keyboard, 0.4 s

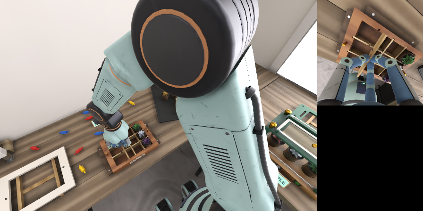R -156 592 269, 0 100 -1, 83 0 56, 0, tips 0 -10 146, 5 4 145, -5 4 145. Base. Camera 657, 0 78 63, 100 0 0

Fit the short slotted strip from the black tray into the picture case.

> d1 r8 z21
